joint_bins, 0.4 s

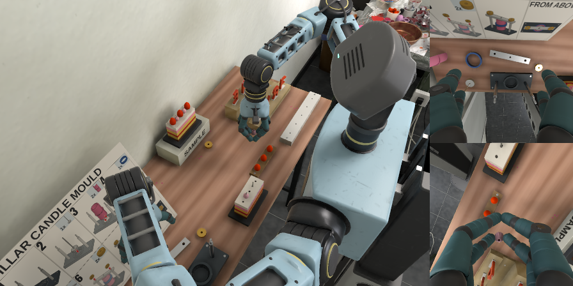R joints 113 59 -110 134 105 -75 46, 328 -142 151, -7 16 -98, 91 42 0, 0, tips 19 -6 130, 19 7 130, -19 10 131, -19 -18 131. L joints -21 121 25 119 -64 77 -55, 401 299 204, 0 0 -100, -6 -100 0, 112, tips 19 66 131, 19 -66 131, -19 -66 131, -19 66 131. Torso joints 683. Base. Camera 86 518 974, 31 -55 -78, -89 -46 -3

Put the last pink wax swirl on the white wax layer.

119 63 142 122 132 141 126 0 128 128 128 128 128 128 128 128 128 128 128 128 128 128 128 128 128 128 128 255 128 128 128 128 128 128 128 128 128 128 128 128 128 128 128 128
